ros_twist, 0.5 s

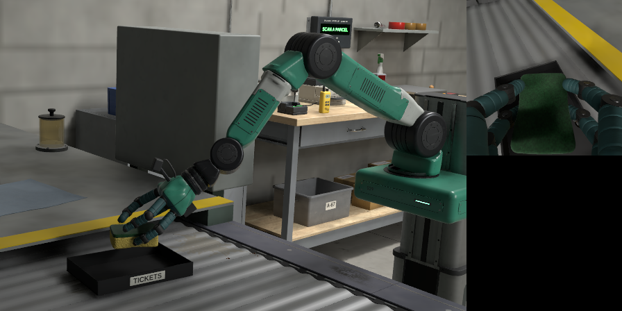R 784 -199 97, 72 -34 -60, -42 -91 0, 45, tips 18 -31 147, 18 30 147, -18 30 146, -18 -32 147. Camera 1582 950 552, -67 -71 -20, -73 68 5

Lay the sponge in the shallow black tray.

twist: {linear: {x: 0.013, y: 0.002, z: -0.097}, angular: {x: -0.02, y: -0.01, z: 0.00}}
gripper: {position: 0.046}
thumb: {thumb_x: 0.000, thumb_y: 0.000, thumb_z: 0.000}
index: {index_x: 0.000, index_y: 0.000, index_z: 0.000}
middle: {middle_x: 0.000, middle_y: 0.000, middle_z: 0.000}
ring: {ring_x: 0.000, ring_y: 0.004, ring_z: -0.002}
